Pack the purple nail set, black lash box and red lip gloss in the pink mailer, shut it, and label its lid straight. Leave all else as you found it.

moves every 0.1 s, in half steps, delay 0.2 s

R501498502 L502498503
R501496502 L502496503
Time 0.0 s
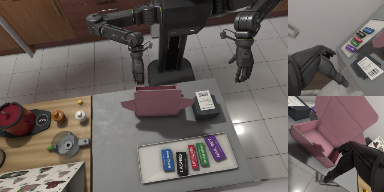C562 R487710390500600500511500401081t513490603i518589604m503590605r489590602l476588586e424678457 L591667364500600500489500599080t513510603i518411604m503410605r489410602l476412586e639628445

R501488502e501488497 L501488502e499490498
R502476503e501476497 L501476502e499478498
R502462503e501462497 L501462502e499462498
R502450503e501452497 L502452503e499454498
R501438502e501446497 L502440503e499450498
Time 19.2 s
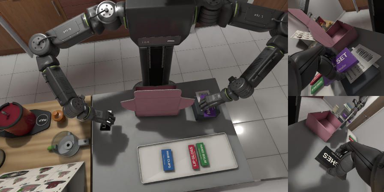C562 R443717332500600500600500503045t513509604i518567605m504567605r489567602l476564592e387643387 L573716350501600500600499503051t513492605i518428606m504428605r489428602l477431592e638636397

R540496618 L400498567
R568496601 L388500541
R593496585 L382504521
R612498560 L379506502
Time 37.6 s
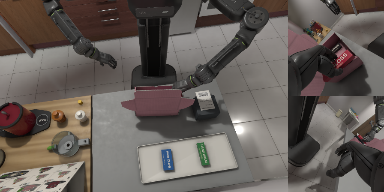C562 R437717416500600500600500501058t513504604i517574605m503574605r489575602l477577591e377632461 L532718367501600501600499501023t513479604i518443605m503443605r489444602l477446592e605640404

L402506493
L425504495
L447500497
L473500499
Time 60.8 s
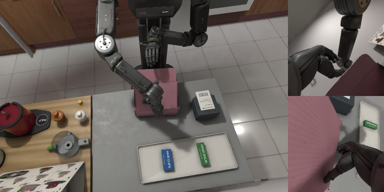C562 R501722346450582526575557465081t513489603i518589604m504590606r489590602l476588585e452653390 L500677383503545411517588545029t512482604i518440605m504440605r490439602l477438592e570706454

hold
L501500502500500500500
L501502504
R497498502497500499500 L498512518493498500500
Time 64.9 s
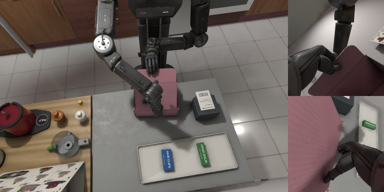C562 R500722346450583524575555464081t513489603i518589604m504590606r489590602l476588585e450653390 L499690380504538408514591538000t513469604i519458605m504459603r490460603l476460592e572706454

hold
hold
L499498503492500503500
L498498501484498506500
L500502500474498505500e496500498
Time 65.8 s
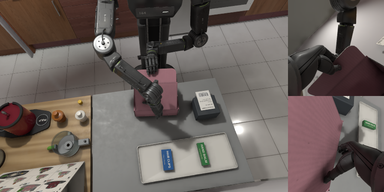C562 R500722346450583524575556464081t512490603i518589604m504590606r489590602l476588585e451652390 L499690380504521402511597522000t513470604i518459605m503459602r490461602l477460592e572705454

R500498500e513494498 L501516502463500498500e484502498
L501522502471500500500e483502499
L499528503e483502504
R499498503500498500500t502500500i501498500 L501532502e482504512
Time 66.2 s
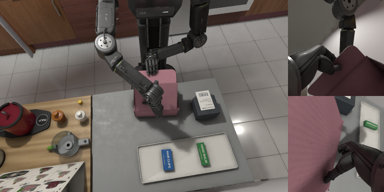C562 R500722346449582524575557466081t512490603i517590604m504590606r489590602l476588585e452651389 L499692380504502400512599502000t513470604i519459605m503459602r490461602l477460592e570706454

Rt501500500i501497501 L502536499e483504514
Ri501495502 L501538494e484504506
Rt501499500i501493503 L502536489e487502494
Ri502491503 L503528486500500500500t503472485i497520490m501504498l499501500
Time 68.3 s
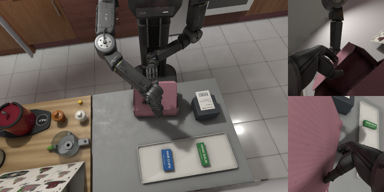C562 R500723346450583524575556464081t513489603i518584606m504590606r489590602l476588585e451651389 L499712380504530405511595531048t513491604i517429603m504431604r490436602l476434593e565707466

R500498507493500497500 L501512504533500502500t500498501i501504503r500496500l501497499
R500498507491502497500t501501501i501494501 L502510503530500502500i501507502m500506502
R498500508491502497500 L501512504527500501500t500499500i500508502m500512502
R498500508489502498500t502502501i501495501 L500514507524500501500i500508502m500512502
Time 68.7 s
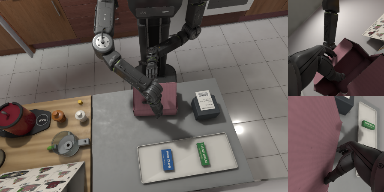C562 R500723347451584521575553461081t512488603i519582606m504590606r489590602l476588585e449651389 L499714381503548413510587548061t512493605i518424604m503416603r490428602l477427592e564707473

R498500508488502496500t502502501 L500516507522500500500i500503500m500511501
R498500508486504497500t502502501i500496501 L501518509520500501500i500499500m500508501
R498502508486504497500 L501520509517498501500i500498499m500505501
R498502511484506498500t503502501 L501522509513498501500i500498500
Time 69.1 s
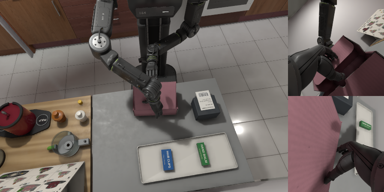C562 R500723347452586515575549456081t511489603i519582606m504590606r489590602l476588585e445651390 L499717383503559420510580559050t512493604i518430606m503429605r490428602l477426592e562706476

R498502511486506497500i500497500 L500524507509500499500m500498500
R498502511487508494500t504502501i500498500 L502524506i499498500
R497504509491508494500t505502501 L502526506
R497504509494510492500t506502501 L502526506
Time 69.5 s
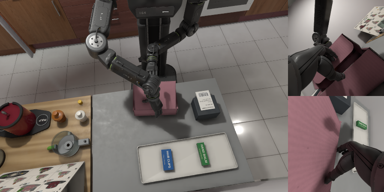C562 R500723348454588509574544450081t510489603i518582606m504590606r489590602l476588585e442650390 L499721384503564423510577564051t512493604i518429605m503430605r490428602l477426592e561706478

R497506509496512491500 L500522507m500499500
R496506508497514488500t508501501 L500518507
R496506508497512488500t509501501i500497501 L501516509
R496506508497512488500t511501501e480504506 L501512509
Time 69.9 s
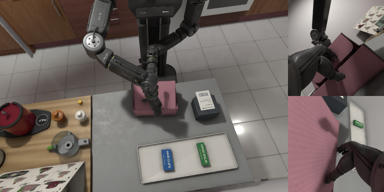C562 R500724349458590510573540444081t508490603i518582606m504590606r489590602l476588585e438651391 L499725385503564423510576564051t512493604i517429605m503429605r490428602l477426592e562706478

R494506509496512491500t512501501i499498500e482502505 L501510512i500498500m500498500
R495506511496512491500t513501501i499500500 L501508512
Rt514501501i500507499 L501508509
R497506507497506495500t514502501i500509498 L501504504m500497500
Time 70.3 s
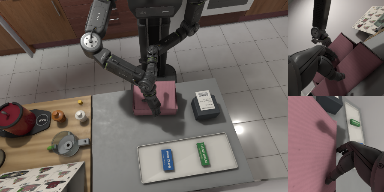C562 R499724349463592511571535439081t508489603i518580606m504590606r489590602l476588585e436651392 L499726387503564423510576564051t512493604i517429605m503430605r490428602l477426592e562706478

R499506506498504497500t515503501 Li501497500
Rt515503501
Rt516504502
Lm500496501
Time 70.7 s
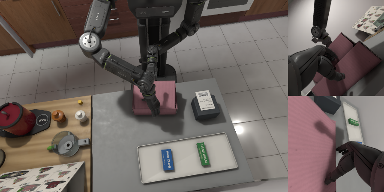C562 R499724350465593511570534437081t509488602i517589604m504590606r489590602l476588585e435651392 L499727388503564423510576564051t512493604i517429605m503429605r490428602l477426592e563706479

R500506507498504497500t517504502 L501496509t500494500i500505500m500505500r500506500l500506500
R500506507497504495500 L502494528t500489500i500511500m500511500r500511500l500512500
R500506507496506493500t517505502 L511492545500498500500t500488500i500512500m500512500r500512500l500512500
R500506507495508489500 L523488557498498501500t500489500m500507500r500511500l500507500
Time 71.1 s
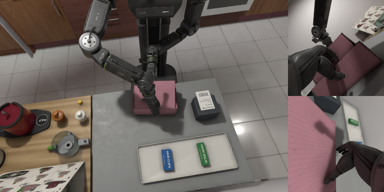C562 R499724350466593511570533437081t513488603i517589604m504590606r489590602l476588585e434651392 L499727389503564423510576564040t512488605i517435605m503435605r490433602l477433592e563706480

R500508507493508486500t511507502 L552484552494496502500t500497500i500505500m500505500r500505500l500505500
R498510508491508482500t509508502 L583480538488496503500t500497500m500503500r500504500
R498514508489506481500t507509502 L609480523485492503500t500497499m500501500
R500514507488504479500t503510503 L620478514483492504500t501485496i500507498m500504499
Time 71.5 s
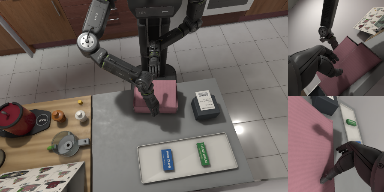C562 R499725350472595510570528434081t520486602i517589604m504590606r489590602l476588585e432652393 L505725398504563422509578563024t513480605i518443605m503443605r490442602l477441592e568704485

R502512506489502481500t504510503 L625480510483490504500t500499500i500501500m500501500
R501510504490502485500t501511503 L627480507481490503500t501491498i500505499m500503499
R501508502492500488500t500511503 L627488499481490503500t500506502i500497501m500499501
L626496488481490503500t500504501
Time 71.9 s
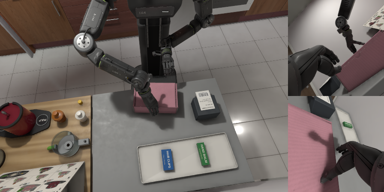C562 R499726351482598505571516432081t520487602i517589604m504590606r489590602l476588585e427655396 L525721400506555417504583555014t513473603i518447605m503446605r490444602l477442592e585699488

R500500500t499512503 L623510476481490503500
R500488500t498512503 L619520466481490503500m500499500
R500476500498500497500t497513503 L615528457482490502500
R498464501497496495500t497510503 L611530450483490504500e517494479
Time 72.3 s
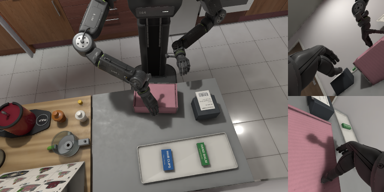C562 R499726351486599504572513431081t517490603i517589604m504590606r489590602l476588585e425656397 L550721397510544411499590544019t513476604i518445605m503445606r490444602l477442592e602691485

R486452504496490491500t497500500 L596530443485492503500e501504483
R466440506497484485500t497493499 L574526438489494502500e490514478
R448434508499480484500t498492498 L548518439e489516469
R440440507499480484500t499494498 L528510448497496499500e491514468
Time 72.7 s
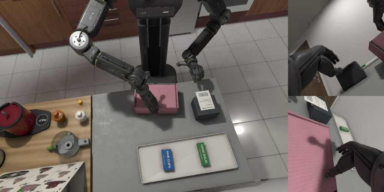C562 R498720351489599502575509434080t514497605i517589604m504590606r489590602l476588585e422654398 L566725388512536407496593536019t513477604i518445605m503444605r490444602l477442592e605690482

R446452505498484487500 L512506463
R460466505501488490500
R473478503501492494500
R488490503501496497500t500499500
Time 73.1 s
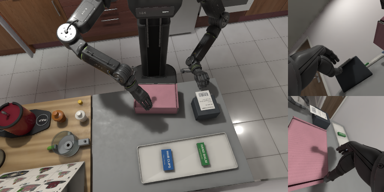C562 R488710352499600500582501443081t513490603i517589604m504590606r489590602l476588585e409647404 L571728379514534407495594534019t513477604i518445605m503444605r490444602l477442592e603693477

L501498502
hold
hold
hold
L501500490
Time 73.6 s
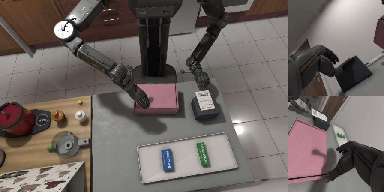C562 R487709352500600500583500445081t513489603i517589604m504590606r489590602l476588585e407646405 L571728379514534407495594534019t513477604i518445605m503444605r490444602l477442592e603693477

L503500479
L504500471
L506500472
L505500475
L503498479
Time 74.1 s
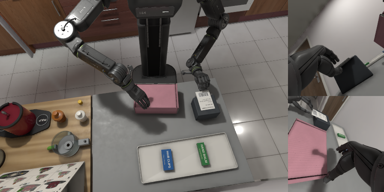C562 R487709352500600500583500445081t513489603i517589604m504590606r489590602l476588585e407646405 L572728375514534407495594534019t513477604i518445605m503444605r490444602l477442592e602694474

L503498486
hold
L500500500
hold
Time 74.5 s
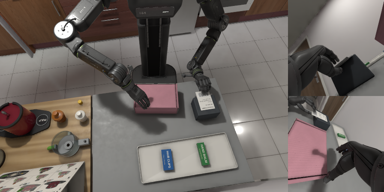C562 R487709352500600500583500445081t513489603i517589604m504590606r489590602l476588585e407646405 L572728372514534407495594534019t513477604i518445605m503444605r490444602l477442592e602694472

hold
Lt500498500i500503500m500503500r500502500l500503500
Lt500496500i500505500m500505500r500505500l500505500
Lt500496500m500505500l500505500
Lt500496500i500505500m500505500r500505500l500505500
Lt500496500i500505500m500505500r500505500l500505500
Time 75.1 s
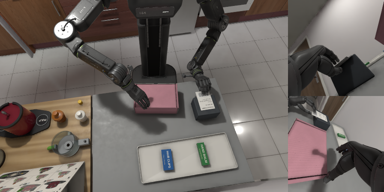C562 R487709352500600500583500445081t513489603i517589604m504590606r489590602l476588585e407646405 L572728371514534407495594534013t513474604i518448605m503448605r490447602l477445592e602694472

Li500505500m500505500r500505500l500505500
Lt500496500i500505500m500506500r500505500l500505500
Lt500496500m500504500r500505500l500505500
Lt500496500i500500499m500500499r500504500
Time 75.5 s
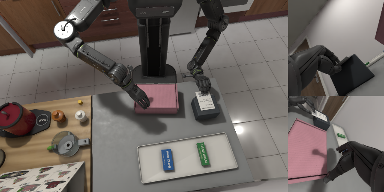C562 R487709352500600500583500445081t513489603i517589604m504590606r489590602l476588585e407646405 L572728372514534407495594534004t513470604i518453606m503453606r490453602l476451592e602694472

Lt500496500l501503500
Li500501499m500502499r500501500
Lt500496498i500505499m500504499r500502499l500504500
Lt501492497i500508499m500506499r500503499l500504500
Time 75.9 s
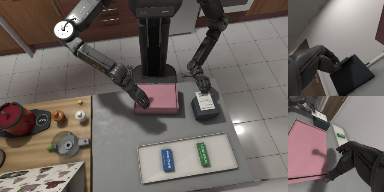C562 R487709352500600500583500445081t513489603i517589604m504590606r489590602l476588585e407646405 L572728372514534407495594534001t513466605i518453605m503453605r490456603l477456592e602694472

Lt501489496i499508498m501505498
Lt501489496
Lr501503499
hold
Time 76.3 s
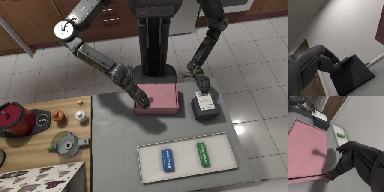C562 R487709352500600500583500445081t513489603i517589604m504590606r489590602l476588585e407646405 L572728372514534407495594534000t513466604i517456606m504455606r489456603l477460592e602694472

hold
L501498502
L501482502
L501462502
L501444502
L499434503
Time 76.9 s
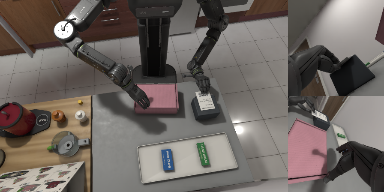C562 R487709352500600500583500445081t513489603i517589604m504590606r489590602l476588585e407646405 L572727372514534407495594534000t513466604i517456606m504455606r490457603l477460592e602694472

L495430503i500507497m500504498
L489432502
L471438503497502499500
L448448506496504501500
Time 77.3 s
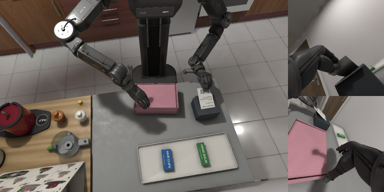C562 R487709352500600500583500445081t513489603i517589604m504590606r489590602l476588585e407646405 L572715372514535407495594534000t513465604i517456605m504456605r490459602l477460592e607690475

L418468507493506500500
L393486509493508500500
L377496510492510498500
L372500511492510498500
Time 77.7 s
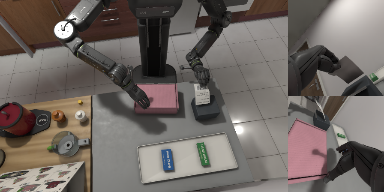C562 R487709352500600500583500445081t513489603i517589604m504590606r489590602l476588585e407646405 L562707372512532406496595532000t513465604i518456605m504456605r490459602l477460592e602694475

L372500511490510499500
L372502511492510498500
L372502511493512500500
L372502511493512500500
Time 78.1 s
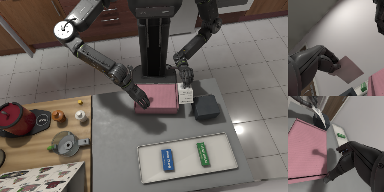C562 R487709352500600500583500445081t513489603i517589604m504590606r489590602l476588585e407646405 L542707373508528404498596528000t513465604i518456605m504456605r490459602l477460592e592700473

L380502511493510500500
L393502509493510500500
L418502507494508499500
L444500506
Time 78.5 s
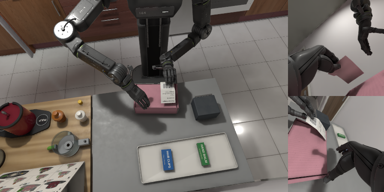C562 R487709352500600500583500445081t513489603i517589604m504590606r489590602l476588585e407646405 L517707375502523403500597523000t513465604i518456605m504456605r490459602l477460592e575706467

R501498502 L469500504
L488500503500502500500
hold
hold
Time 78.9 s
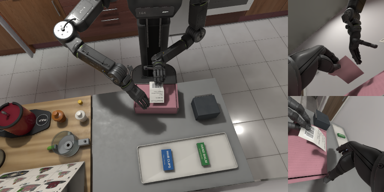C562 R486709352500600500583500445081t513489603i517589604m504590606r489590602l476588585e407646405 L507707375500521402501598521000t513465604i518456605m504456605r490459602l477460592e569707465

hold
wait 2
L504500502
hold
hold
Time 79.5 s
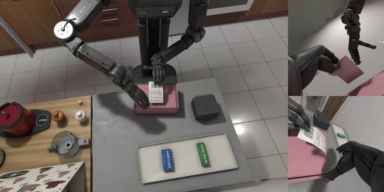C562 R486709352500600500583500445081t513489603i517589604m504590606r489590602l476588585e407646405 L507707375499521402501598521000t513465604i518456605m504456605r490459602l477460592e570707465

hold
hold
R510504515499510503500 L501512502t502492497i499508497m500505498
R520510530501520504500 L501526502500502500500
R532516544502532506500e513514494 L501534504504502502500
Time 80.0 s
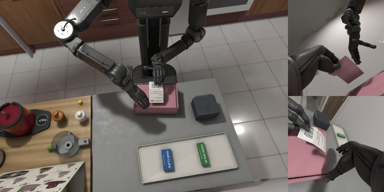C562 R486709352500600500583500445081t513489603i517589604m504590606r489590602l476588585e407646405 L508707375499521402501598521000t513465604i518456605m504456605r490459602l477460592e570707465

R538516549503536508500 L503534508510502501500
R540518553503540508500 L502530511522500500500
R539520551503540508500 L502528511531500499500e492500539
R536526546502538506500 L501524509539500501500
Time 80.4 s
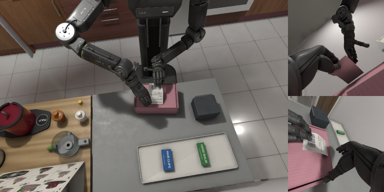C562 R491712359496600502571504430081t513489603i517589604m504590606r489590602l476588585e410650404 L507713376498525403501597525000t513465604i517456605m503457605r490459602l477460592e570707466

R531534539503532505500 L502520506543500500500
R523538528502524503500 L501514504538500499500
R517534518502514503500 L499510503531500499500
R508522509 L499506503519500499500
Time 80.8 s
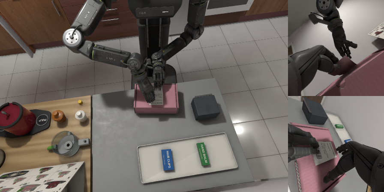C562 R497717367493600505554508416081t513489603i517589604m504590606r489590602l476588585e416657402 L508719377498547412501588547000t513465604i517457605m503457605r490459602l477460592e567706474

R503510505
R501502504500500500500
hold
hold
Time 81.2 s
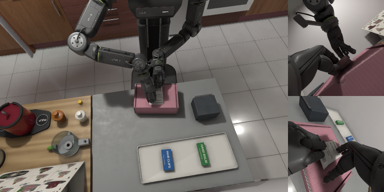C562 R499721368492600506550509414081t513489603i517589604m504590606r489590602l476588585e418659402 L508720378498556417501583556000t513465604i517457605m503457605r490459602l477460592e566706477

R501512502 Lt501493498i500506498m500503499
R501522502 Lt500498499i500502499m500501499
R501522502 Lt500501500i500499500m500499500r500499500l500499500
Lt500501500r500498500l500498500
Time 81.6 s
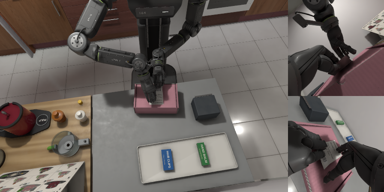C562 R499722369492600506550509414081t513489603i517589604m504590606r489590602l476588585e418660403 L508720378498556417501583556000t513465604i518456606m503457606r490459602l477460592e566706477

R497500509499506498500 Lt500502500i500498500m500498500r500497500l500497500
R492490520495512496500 Lt500503500i500497500m500497500r500497500l500497500
R482488538486516493500m500499500e472510523 Lt500506500i500493500m500493500r500493500l500495500
R476490554479516490500e462518537 Lt500510500i500492500m500492500r500492500l499489500
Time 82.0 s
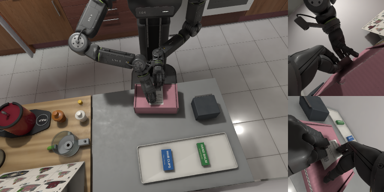C562 R498723369493600504549507413081t513489603i517589604m503591605r489590602l476588585e417661404 L508720378498556417501583556000t513467604i518455605m503455605r490457602l477458592e566706477

R480502559473514489500e467530544 Lt500510500r500491500
R489512553475512488500e479538541 Lt500508500l500494500
R497522528483508492500 Lt499505500l501495500
R500526507 Lr499499500
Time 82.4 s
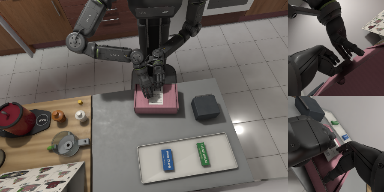C562 R495722376499600494541495409081t513489603i517589604m503589605r489590602l476588585e412664409 L507720378498556417501583556015t513476604i518447605m503447605r490449602l476449592e566706477

R501526494497502499500
R501522494 L502500503t499500500
R501514497 L502498518t500498500
Rm500500501 L503498534
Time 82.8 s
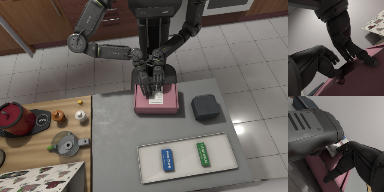C562 R495726379502599486537486408081t513489603i517589604m503590605r489590602l476588585e411669412 L507720378498556417501583556021t513480604i518446605m503446605r489446602l477444592e566707477

L501496548t499496500
L505494554t498496500
Rt500503501i500501500m498499502 L516488557t498495499
R498510497504500502500t500505502m497501502 L535480556
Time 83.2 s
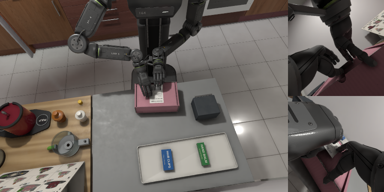C562 R495726378503599484538484409081t513486602i518589604m506590604r489590602l476588585e411669413 L508720382498556417501583556021t514480605i518446605m503446605r489446602l477444592e567706480

R504508499504490502500t500507503m497498502 L566472552t498496499
R508506502504478502500t500507503m496497502 L594464543t498499499
R512506504504466502500t500508503 L613458533t498500500
R513506506504458502500m500496502 L621452523
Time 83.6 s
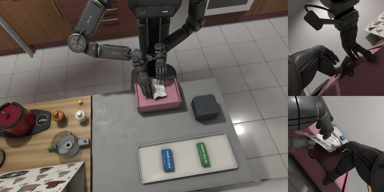C562 R495727379503599484541484410081t513486602i517589604m503592605r489590602l476588585e410669413 L515717392498556417501583556015t512474604i518446605m503446605r489446602l477444592e578702488

R514506510504454502500t499509503m501494501e488466489 L618452515t500501500
R512506511504454502500m502493501e488462486 L608452510
R508506512504452502500t497509503m503492501 L584462507t501501500
R504506514503452501500 L560474503
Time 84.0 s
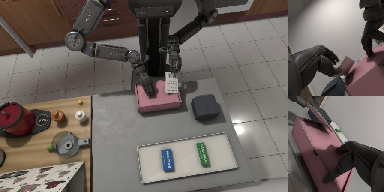C562 R497727380506599485558484420081t514487603i517589604m499594605r489590602l476588585e408665412 L533710396498556417501583556015t511475604i518446605m503446605r489446602l477444592e593694493

R502506513503456501500m504492502 L533486502t501501501
R499504513503462501500t495508502i501501500m504492502 L514494500
R498494508504472502500m505491502
R499480506t494504501 Lt501501500
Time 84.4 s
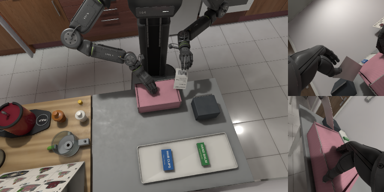C562 R498727383510599487579485441081t516491604i517589604m500592605r489590602l476588585e406658410 L545704397498556417501583556017t512476604i518446605m503446605r489446602l477444592e604686494

R499464503503496501500t493502500m505493501
R498450504503504501500m501500500
R477440498500516500500t498499499m499505499
R450436490500524500500t502495499m498506499e461458524
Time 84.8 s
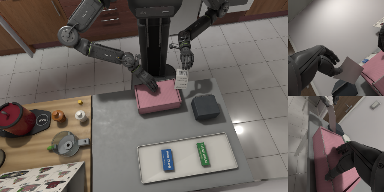C562 R498724383510599490584486448079t511495605i518590604m505584607r489590602l476588585e405654409 L546704396498556417501583556017t513477605i518446605m503446605r489446602l477444592e604686494

R423444479500528500500t504495499
R407454473500528500500t503495499 Lt500499500
R405466472500526500500
R414472476500522500500
